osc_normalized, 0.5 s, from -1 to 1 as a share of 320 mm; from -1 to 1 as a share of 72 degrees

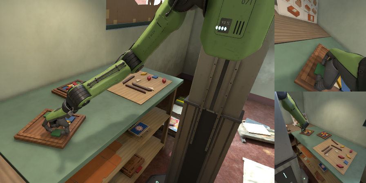R 413 -498 26, 4 2 -100, 43 -91 0, 21, tips 17 22 107, 17 71 108, 6 45 65, -10 42 58. Base. Camera 723 84 572, -75 -47 -47, -57 81 9

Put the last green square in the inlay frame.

[0.000, 0.000, 0.000, 0.003, 0.001, 0.001, 0.57, 0.001, -0.008, 0.004, -0.001, 0.016, 0.005, 0.000, 0.000, 0.000, 0.000, 0.000, 0.000, 0.000, 0.000, 0.000]
